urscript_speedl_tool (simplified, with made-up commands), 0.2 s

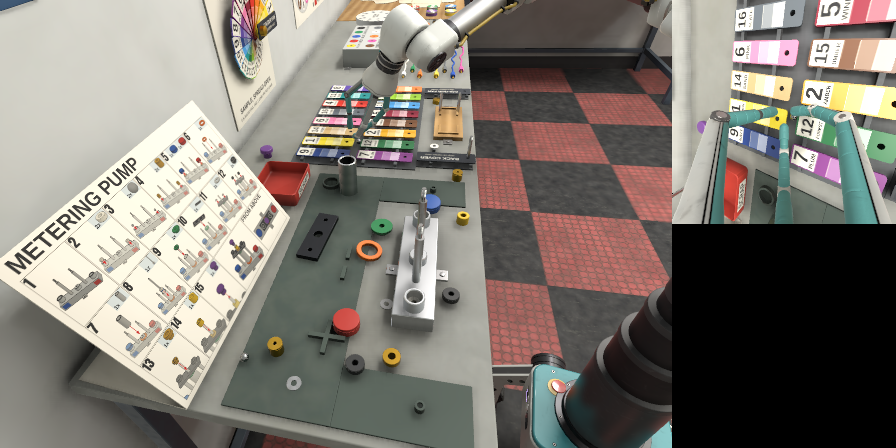R 16 509 945, -36 89 26, 72 45 -52, 23, tips 0 -18 199, 16 9 200, -15 9 199. Base. Camera 550, -5 66 75, 100 7 0

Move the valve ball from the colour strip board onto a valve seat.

speedl(in_tool([0.007, 0.026, 0.046, 0.15, -0.10, -0.21]), a=5)
rq_move(221)
set_thumb([0.000, 0.000, 0.000])
set_index([0.000, 0.000, 0.000])
set_middle([0.000, 0.000, 0.000])
set_base([0.000, 0.000, 0.00])
